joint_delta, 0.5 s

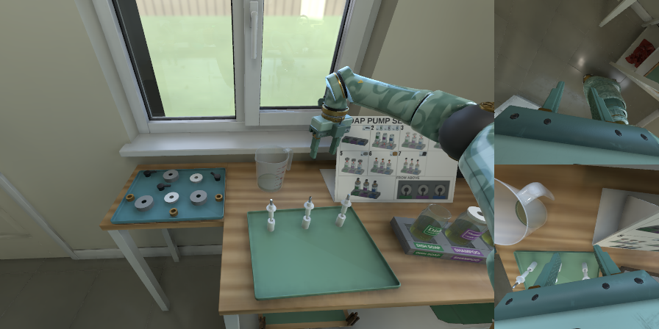R joints 105 56 -97 62 -121 108 -23, 570 -484 185, 0 0 -100, -10 -100 0, 62. L joints 83 81 -61 118 139 -128 82, 401 403 227, 0 1 -100, -1 -100 -1, 46. Torso joints 282. Base. Head -24 37. Camera 169 -36 551, 73 -33 -60, -41 -91 0

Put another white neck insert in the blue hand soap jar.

R501501500503499501506501 L500501500501500500500500 B552551618 E500500
